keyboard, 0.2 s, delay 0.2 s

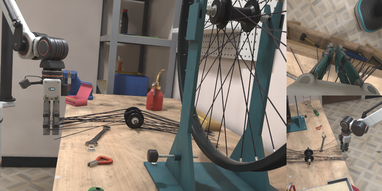R -269 279 944, 5 100 -6, -27 7 96, 13. Camera 275, 1 15 99, 100 -10 0

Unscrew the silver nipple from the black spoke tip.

> s1 i9 q2 j3
